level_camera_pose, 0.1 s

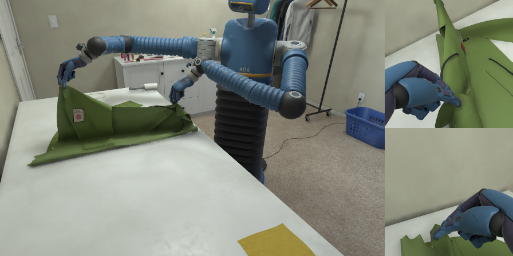R -577 376 1155, -20 79 -58, -95 0 32, 0, tips 19 36 144, 14 51 141, 7 38 65, -10 37 56. L -77 512 1330, -19 95 26, 81 0 59, 0, tips 17 -46 143, 14 -61 142, 6 -37 67, -9 -36 58. Camera 682, 0 45 89, 100 -1 0
R356594539480579442405500532000t500500500i500500500m500500500r500500500 L481628582481595526581500559000t500500500i500500500m500500500r500500500

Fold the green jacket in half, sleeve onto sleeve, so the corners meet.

R358591533480579441405500532000t498522496i504479491r500500501 L481627579480594527581500559000t503464488i508548474m500500499
